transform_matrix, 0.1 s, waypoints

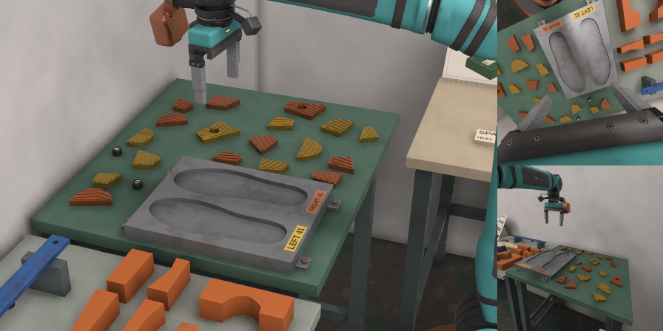R 595 127 275, 0 0 -100, 0 100 0, 110. Camera -86 1304 930, 40 -76 -52, -89 -46 -1
matrix: -1.000 0.000 -0.001 0.595 0.000 1.000 -0.001 0.127 0.001 -0.001 -1.000 0.275; gripper: 0.110

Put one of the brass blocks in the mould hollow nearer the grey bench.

gripper: 0.070
